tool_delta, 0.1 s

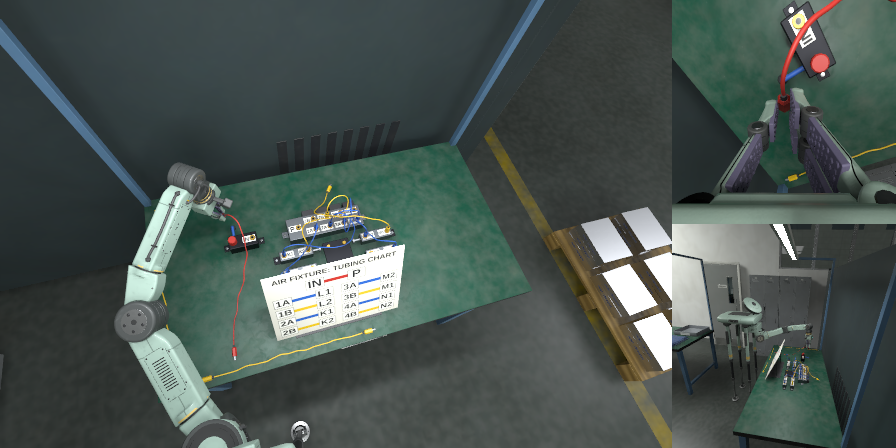R -299 1024 511, 9 99 10, -27 13 -96, 12. Base. Camera 1189, 7 90 43, 100 -8 0

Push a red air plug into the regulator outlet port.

R516504505501514486488 B500500500
